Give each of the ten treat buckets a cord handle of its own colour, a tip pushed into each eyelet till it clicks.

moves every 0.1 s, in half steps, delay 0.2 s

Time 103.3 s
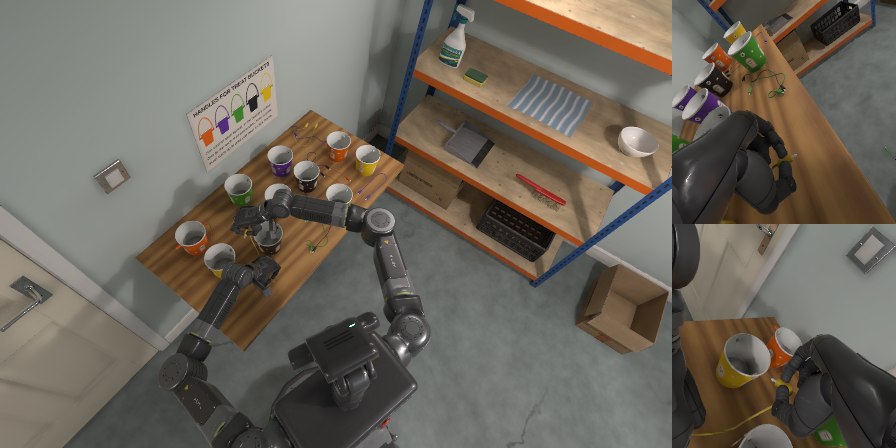C559 R443790411483599499401483504000t518536606i519554608m506545563r490543556l478541551e551746394 L465819383504600497442500419000t518464606i519446608m507455563r490458557l478458551e418777294

R512460498496508498500 L482406498504488498500
R520470500496508498500 L470422497506480498500
R530482499496508498500 L458444497508474496500
R536492499494508496500 L446458497512468496500
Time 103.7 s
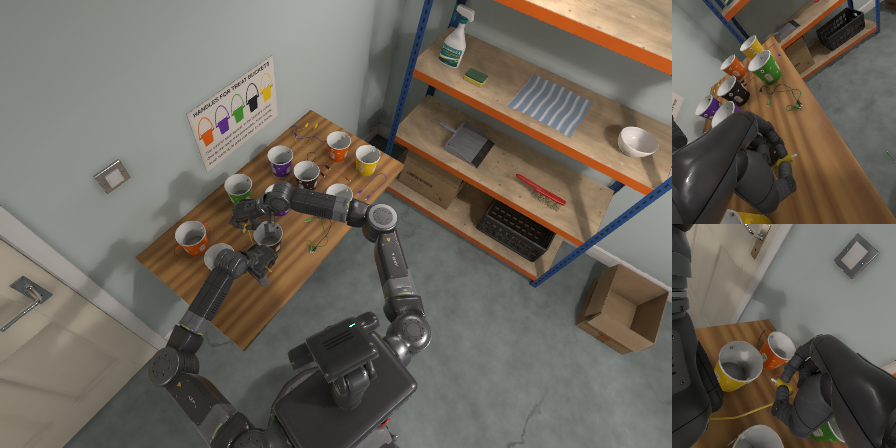C559 R444781412485599497402485509000t518536606i519554608m506545563r490543556l478541551e551740394 L463798383504600499445501417000t518464606i519446608m507455563r490457556l478458551e414767296

R540498497494508496500 L440468499514464496500
R540498497494508496500 L436472499514462496500
R542498499496508496500 L436472497514462494500
R542498499496510496500 L436472497514462494500
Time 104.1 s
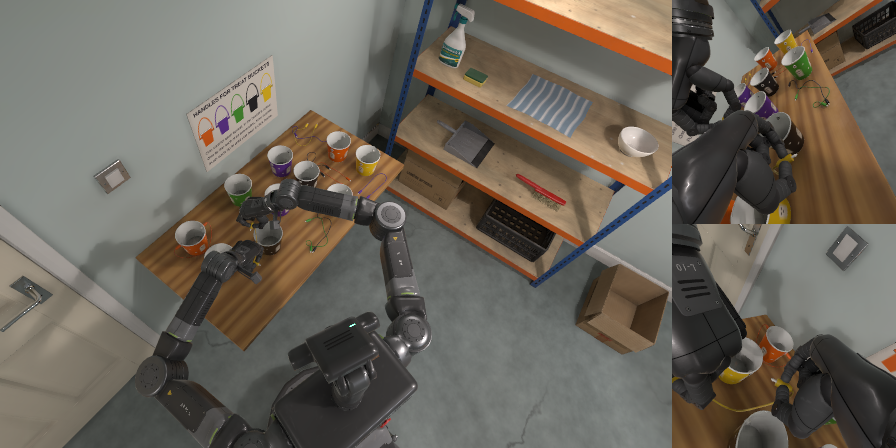C559 R451779412486599495402487515000t518536606i519554608m506545563r490543556l478541551e557739395 L454789383506600507463509408000t518464606i519446608m507455563r490457556l478458551e409765290

R542500499494510496500 L438472497514462496500
R540500499494510496500 L438474497512462496500
R532500499494508496500 L440476497512462496500
R518500498494508496500 L442478493514460496500
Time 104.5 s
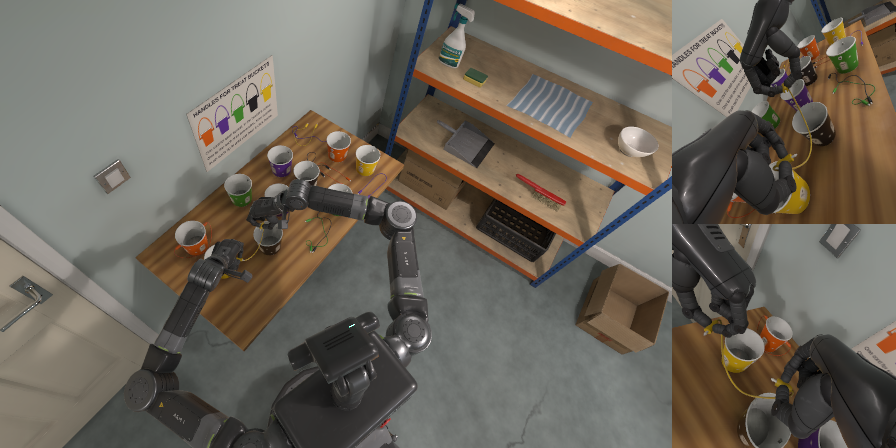C559 R460779412488599492403490522000t518536606i519554608m506545563r490543556l478541551e566738395 L440783384507598519492520402000t518464606i519446608m507455563r490457556l478458551e404765281

R498500494494510496500 L446484487514460496500
R474502490494512496500 L450490481514462496500
R450500489494512496500e446488499 L454496477512462496500e491510468
R434502489494512496500e428488497 L458500473512462496500
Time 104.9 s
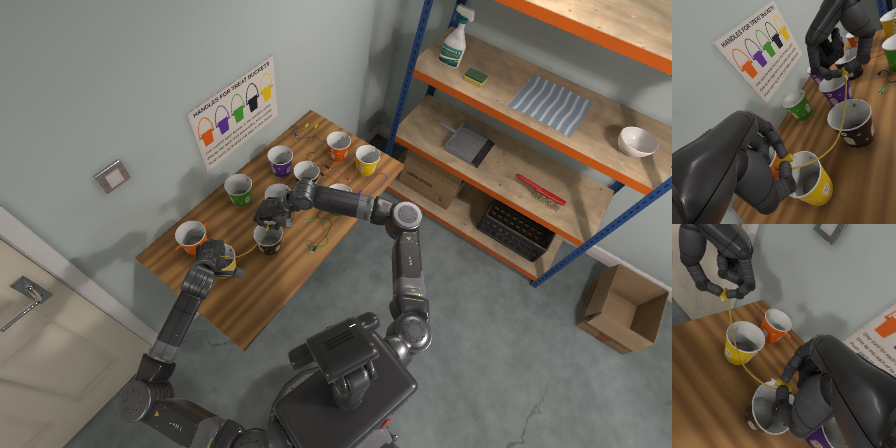C559 R463779412490599489404493528000t518536606i519554608m506545563r490543556l478541551e568738395 L429779383504596528516527405000t518464606i519446608m507455563r490457556l478458551e403766277

R430500487494512496500e426490493 L462502473512464496500
R438502489494510496500e432496491 L468504475512468496500
R452498491496508498500 L474500480510474498500
R466500493498506498500 L484502484506482498500
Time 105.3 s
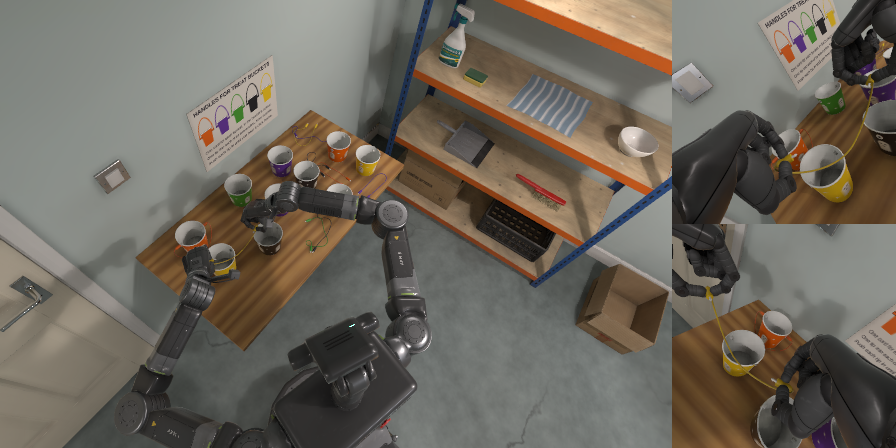C559 R452780410492598485407498536000t518536606i519554608m506545563r490543556l478541551e556736395 L420780379499593537540534415000t518464606i519446608m507455563r490457556l478458551e401769271

R482498496 L492498490502490500500
R494496498
L500498498500498502500
R502498498
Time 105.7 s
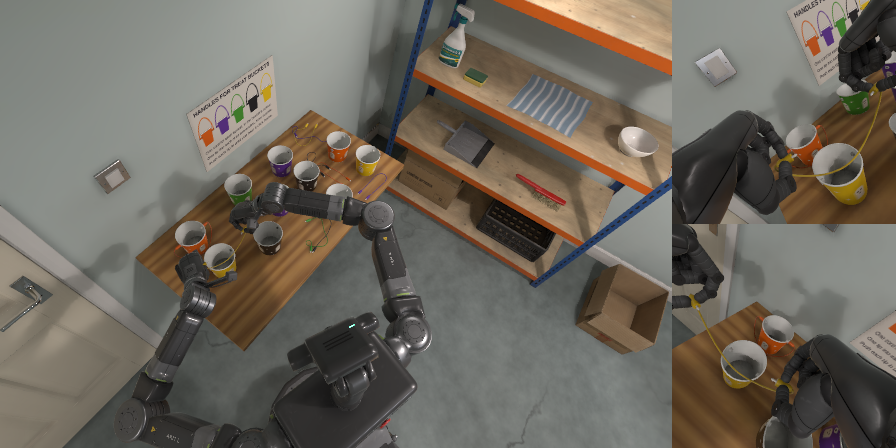C559 R444780408493598483408500540000t518536606i519554608m506545563r490543556l478541551e547735393 L416780376495591541552537423000t518464606i519446608m507455563r490457556l478458551e401771268

L502500500500500500500
hold
L502498498
hold
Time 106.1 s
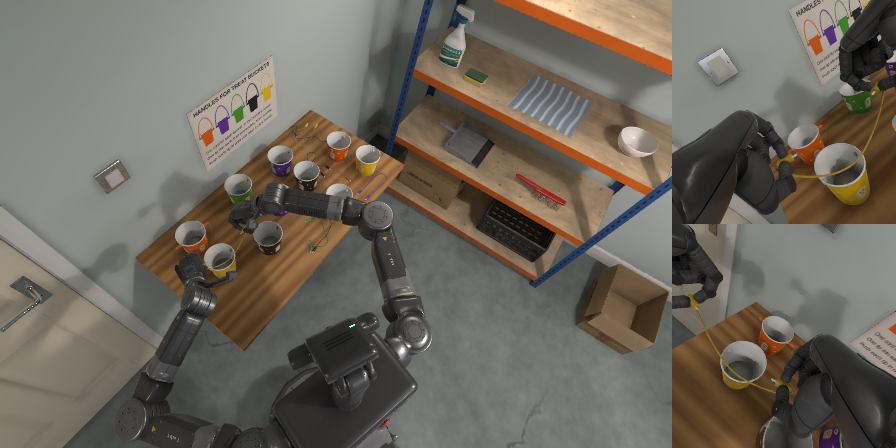C559 R444780409493598483408500540000t518536606i519554608m506545563r490543556l478541551e547735393 L416780376494591541552538424000t518464606i519446608m507455563r490457556l478458551e401771268

hold
hold
hold
hold
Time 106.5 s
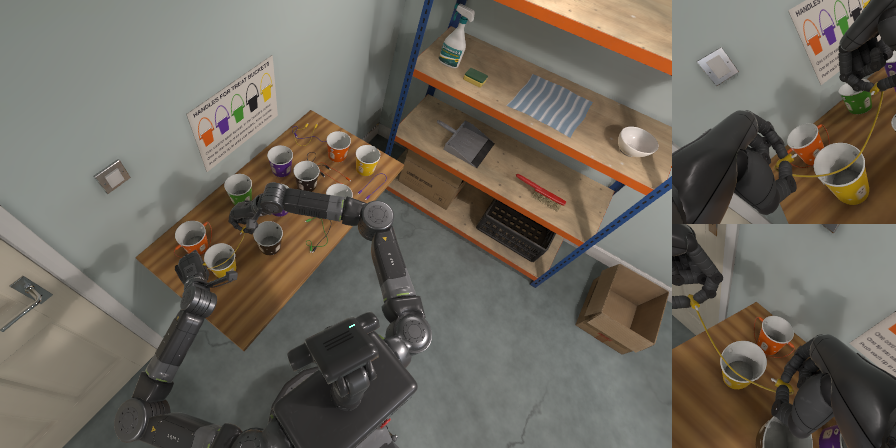C559 R444780409493598483408500540000t518536606i519554608m506545563r490543556l478541551e547735393 L416780376494591541552537423000t518464606i519446608m507455563r490457556l478458551e401771268

R502512498500504500500 L502514498500496500500
R502532498500510500500 L502532498498490502500
R504564496498518500500 L504564496498482502500
R504584496498524502500 L502582496496474504500
R498592500500524502500e492528500 L498594500496472504500
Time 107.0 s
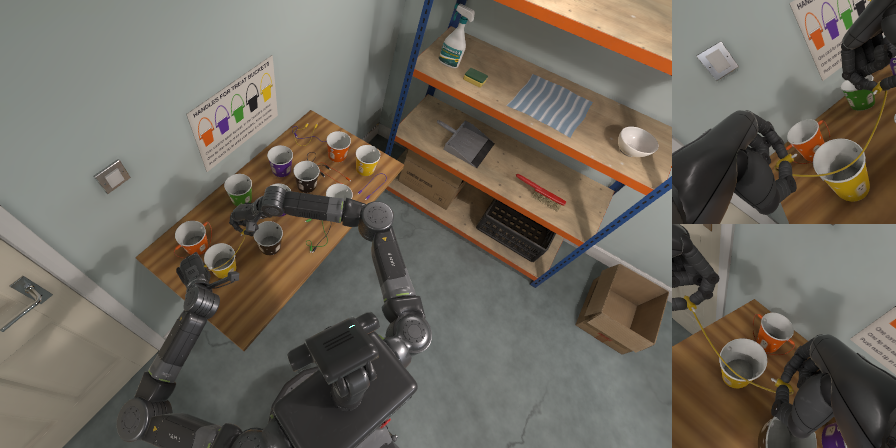C559 R444787408492598483411500546000t518536606i519554608m506545563r490543556l478541551e547737394 L416786376491591540557537427000t518464606i519446608m507455563r490457556l478458551e403775269

R486588506500524500500 L490588508496474504500
R472572516500520500500 L478574520498478504500e524528524
R460558525500516500500 L467558533500484502500
R456546529502510500500 L463546537500488502500
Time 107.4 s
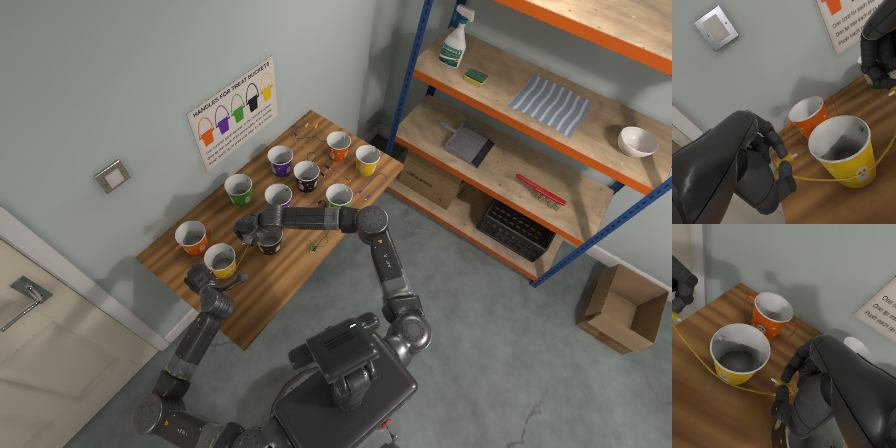C559 R442802409489598484419500558000t518536606i519554608m506545563r490543556l478541551e546742393 L414802377484592535567537435000t518464606i519446608m507455563r490457556l478458551e407782271

R458540525502506500500 L467538535500492500500
R468534519 L476534526
R480530512502502502500 L484530516
R492528506 L492530506
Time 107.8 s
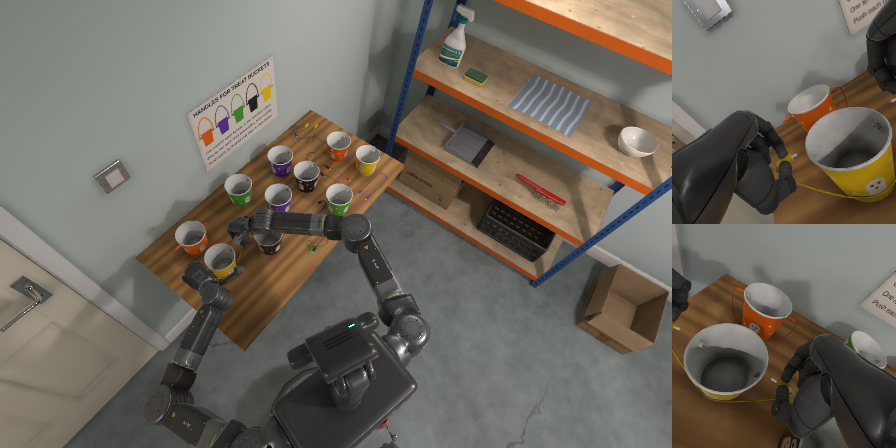C559 R433812415488598485422501563000t518536606i519554608m506545563r490543556l478541551e535749390 L407812384480592534572537441000t518464606i519446608m507455563r490457556l478458551e411785276

R498526502 L498528500
R500520498 L502520498
R500512498 L502512500
R502506498 Lt502487493i503515489
